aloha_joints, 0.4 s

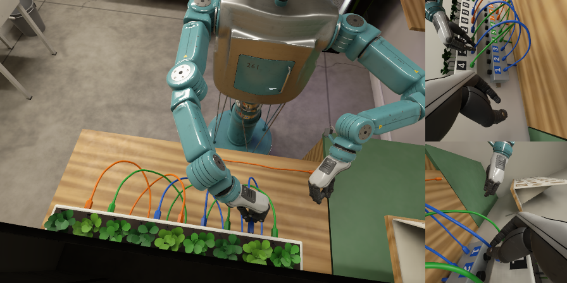R joints 98 4 -68 31 106 -66 -75, 682 -12 292, 35 13 -93, 0 99 14, 0, tips 15 39 124, 16 56 126, 7 45 62. L joints 96 49 -85 111 50 -63 9, 583 200 250, 44 37 -82, -65 76 -1, 8, tips 15 -30 124, 15 -64 126, 6 -44 74. Torso joints 304. Base. Camera 807 -122 975, -44 -3 -90, -14 99 3
[1.674, 0.855, -1.490, 1.944, 0.872, -1.105, 0.165, 0.09, 0.015, -0.030, 0.124, 0.015, -0.064, 0.126, 0.006, -0.044, 0.074, 1.707, 0.067, -1.185, 0.540, 1.842, -1.148, -1.306, 0.00, 0.015, 0.039, 0.124, 0.016, 0.056, 0.126, 0.007, 0.045, 0.062, 0.304, 0.000, 0.000, 0.000]

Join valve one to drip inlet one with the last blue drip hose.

[1.673, 0.854, -1.491, 1.940, 0.873, -1.103, 0.163, 0.08, 0.015, -0.031, 0.124, 0.015, -0.064, 0.126, 0.006, -0.044, 0.074, 1.699, 0.097, -1.193, 0.610, 1.811, -1.092, -1.286, 0.00, 0.017, 0.056, 0.117, 0.019, 0.038, 0.119, 0.007, 0.046, 0.062, 0.304, 0.000, 0.000, 0.000]
